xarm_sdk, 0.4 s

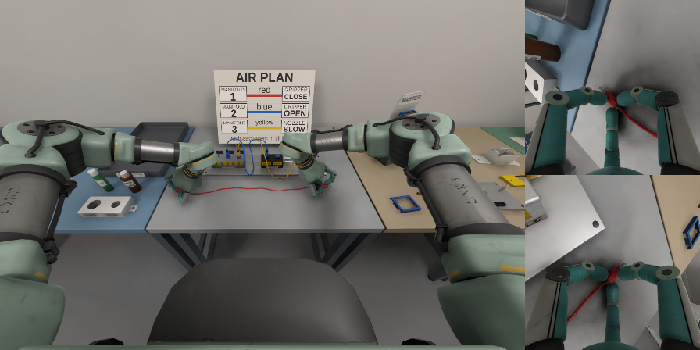R 538 -231 8, 2 -59 -81, -86 -43 29, 17, tips 0 -16 132, 15 8 132, -15 9 132. L 512 306 8, 11 57 -81, 78 -56 -29, 17, tips 0 16 132, 15 -9 133, -14 -9 132. Base. Head 0 46. Camera 107 1 518, 69 0 -72, 0 -100 0
right.set_servo_cartesian([538.0, -230.9, 7.9, 160.2, -30.5, -53.2])
right.set_gripper_position(102)
right.move_thumb(0.0, -15.8, 131.9)
right.move_index(14.6, 8.4, 132.3)
right.move_middle(-14.6, 9.0, 132.1)
left.set_servo_cartesian([512.3, 306.1, 7.8, -160.7, -30.5, 44.3])
left.set_gripper_position(102)
left.move_thumb(0.0, 15.8, 132.1)
left.move_index(14.8, -8.6, 132.7)
left.move_middle(-14.1, -8.9, 132.4)
base.move(0.0, 0.0, 0.0)
head.move(0.0, 46.0)

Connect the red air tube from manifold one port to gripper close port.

right.set_servo_cartesian([537.1, -229.5, 5.6, 159.8, -30.5, -52.9])
right.set_gripper_position(0)
right.move_thumb(0.0, -9.7, 132.1)
right.move_index(8.6, 4.4, 132.6)
right.move_middle(-8.5, 4.7, 132.2)
left.set_servo_cartesian([511.1, 304.1, 5.2, -160.4, -30.5, 44.1])
left.set_gripper_position(46)
left.move_thumb(0.0, 14.8, 132.2)
left.move_index(7.7, -5.0, 132.8)
left.move_middle(-10.1, -5.9, 132.4)
